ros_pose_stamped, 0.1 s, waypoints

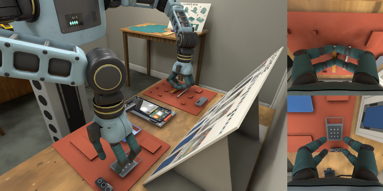R 427 -274 64, 0 0 -100, 97 -23 0, 39, tips 19 -28 131, 19 27 131, -19 27 131, -19 -28 131. L 428 211 5, -3 -12 -99, 98 -20 0, 0, tips 19 7 109, 19 -9 110, -19 -6 108, -19 7 109. Base. Camera 625 -497 405, -41 76 -51, 88 47 -2
right_pose: {position: {x: 0.4273, y: -0.2737, z: 0.0638}, orientation: {x: -0.784, y: -0.621, z: 0.001, w: 0.000}}
right_gripper: {position: 0.0388}
right_thumb: {thumb_x: 0.0186, thumb_y: -0.0276, thumb_z: 0.1308}
right_index: {index_x: 0.0186, index_y: 0.0274, index_z: 0.1308}
right_middle: {middle_x: -0.0186, middle_y: 0.0275, middle_z: 0.1307}
right_ring: {ring_x: -0.0186, ring_y: -0.0276, ring_z: 0.1307}
left_pose: {position: {x: 0.4284, y: 0.2109, z: 0.0045}, orientation: {x: 0.772, y: 0.632, z: -0.050, w: 0.039}}
left_gripper: {position: 0.0003}
left_thumb: {thumb_x: 0.0186, thumb_y: 0.0073, thumb_z: 0.1089}
left_index: {index_x: 0.0186, index_y: -0.0092, index_z: 0.1097}
left_middle: {middle_x: -0.0186, middle_y: -0.0062, middle_z: 0.1084}
left_ring: {ring_x: -0.0186, ring_y: 0.0067, ring_z: 0.1087}
base: {forward: 0.0000, left: 0.0000, turn_left: 0.000}

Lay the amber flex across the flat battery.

right_pose: {position: {x: 0.4270, y: -0.2743, z: 0.0635}, orientation: {x: -0.784, y: -0.621, z: 0.001, w: 0.000}}
right_gripper: {position: 0.0377}
right_thumb: {thumb_x: 0.0186, thumb_y: -0.0277, thumb_z: 0.1308}
right_index: {index_x: 0.0186, index_y: 0.0275, index_z: 0.1308}
right_middle: {middle_x: -0.0186, middle_y: 0.0276, middle_z: 0.1306}
right_ring: {ring_x: -0.0186, ring_y: -0.0277, ring_z: 0.1306}
left_pose: {position: {x: 0.4290, y: 0.2104, z: 0.0141}, orientation: {x: 0.777, y: 0.626, z: -0.048, w: 0.038}}
left_gripper: {position: 0.0000}
left_thumb: {thumb_x: 0.0185, thumb_y: 0.0050, thumb_z: 0.1073}
left_index: {index_x: 0.0186, index_y: -0.0046, index_z: 0.1067}
left_middle: {middle_x: -0.0186, middle_y: -0.0041, middle_z: 0.1068}
left_ring: {ring_x: -0.0186, ring_y: 0.0038, ring_z: 0.1068}
base: {forward: 0.0009, left: 0.0006, turn_left: 0.000}
